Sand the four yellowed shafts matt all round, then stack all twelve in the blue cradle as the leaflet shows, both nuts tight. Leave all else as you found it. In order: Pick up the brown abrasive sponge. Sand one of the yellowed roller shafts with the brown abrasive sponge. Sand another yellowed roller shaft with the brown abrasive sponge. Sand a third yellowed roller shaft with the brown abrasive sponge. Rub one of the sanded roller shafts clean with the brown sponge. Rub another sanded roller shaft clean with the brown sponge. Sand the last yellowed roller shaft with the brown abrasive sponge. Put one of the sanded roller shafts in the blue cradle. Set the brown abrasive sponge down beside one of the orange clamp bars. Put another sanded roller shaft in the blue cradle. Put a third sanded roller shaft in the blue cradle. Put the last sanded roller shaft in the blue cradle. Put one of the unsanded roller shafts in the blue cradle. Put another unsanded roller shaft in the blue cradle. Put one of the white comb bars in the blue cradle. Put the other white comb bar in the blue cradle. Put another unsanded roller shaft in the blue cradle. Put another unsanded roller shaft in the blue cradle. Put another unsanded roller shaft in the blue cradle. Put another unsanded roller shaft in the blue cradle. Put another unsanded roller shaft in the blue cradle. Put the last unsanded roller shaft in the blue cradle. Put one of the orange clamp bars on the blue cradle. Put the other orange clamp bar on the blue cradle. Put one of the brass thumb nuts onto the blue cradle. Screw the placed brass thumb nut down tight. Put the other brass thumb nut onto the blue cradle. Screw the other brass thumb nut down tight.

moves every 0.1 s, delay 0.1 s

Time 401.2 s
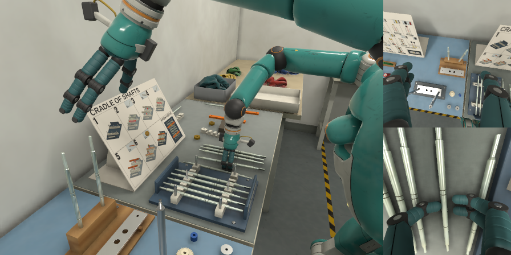C526 R538642450500600500468500405018t500482629i512517630m488517630e583550500 L462539352449585510526505596126t500575646i512426646m488426646e550506303

Rt500498500i500496500m500495500
Ri500495500m500495500
Rm500495500
Ri500496500m500495500
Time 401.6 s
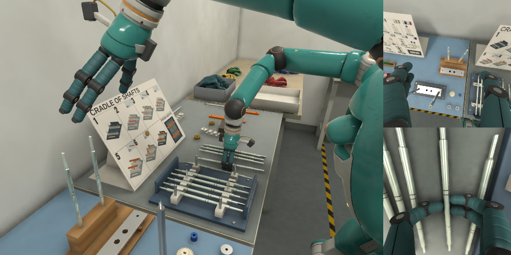C526 R538642449500600500468500405011t500484629i512512630m488512630e583550500 L462539352449585510526505596126t500575646i512426646m488426646e550506303

Ri500496501m500495501
Ri500496501
Ri500496501m500496501
Rt500505499i500499499m500498499
